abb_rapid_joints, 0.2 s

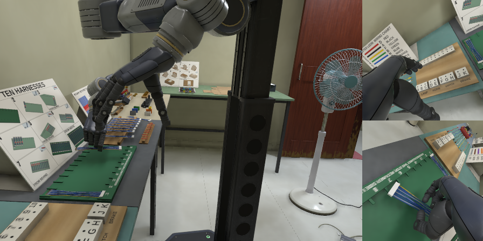R joints 42 49 -99 82 80 -52 -61, 421 -37 39, 7 0 -100, -7 100 -1, 9, tips 18 30 106, 18 62 107, 6 45 66, -10 41 60, -22 40 53. L joints -5 85 91 131 -54 -113 -118, 302 381 274, 0 0 -100, -100 0 0, 96, tips 15 12 123, 21 -106 124, 4 -106 125, -13 -107 122, -28 -104 102. Torso joints 657. Base. Camera 307 833 411, -19 -94 -28, -98 19 4
T_ROB_R: MoveAbsJ [41.8,49.5,-99.0,81.6,79.9,-52.0,-60.9], vmax, fine, tool0;
T_ROB_R: g_MoveTo 8.6;
T_ROB_R: Set_thumb [17.5,29.8,106.1];
T_ROB_R: Set_index [17.9,62.1,107.4];
T_ROB_R: Set_middle [6.3,44.6,66.1];
T_ROB_R: Set_ring [-9.8,41.1,59.6];
T_ROB_R: Set_little [-21.5,40.3,53.4];
T_ROB_L: MoveAbsJ [-5.3,85.0,90.8,130.7,-53.5,-112.6,-118.1], vmax, fine, tool0;
T_ROB_L: g_MoveTo 96.0;
T_ROB_L: Set_thumb [15.0,12.0,123.1];
T_ROB_L: Set_index [21.1,-105.7,124.2];
T_ROB_L: Set_middle [4.0,-106.2,125.3];
T_ROB_L: Set_ring [-12.5,-106.9,121.5];
T_ROB_L: Set_little [-28.1,-104.4,102.2];
Set_torso [657.1];
Set_base [0.0,0.0,0.0];

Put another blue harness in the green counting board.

T_ROB_R: MoveAbsJ [31.7,48.6,-95.9,78.9,73.1,-46.8,-49.1], vmax, fine, tool0;
T_ROB_R: g_MoveTo 5.3;
T_ROB_R: Set_thumb [17.4,30.7,105.1];
T_ROB_R: Set_index [17.8,59.7,106.4];
T_ROB_R: Set_middle [6.3,44.6,66.0];
T_ROB_R: Set_ring [-9.9,41.2,59.6];
T_ROB_R: Set_little [-21.1,40.2,53.9];
T_ROB_L: MoveAbsJ [-5.2,85.0,90.9,130.7,-53.5,-112.6,-118.1], vmax, fine, tool0;
Set_base [-0.3,-0.1,0.0];
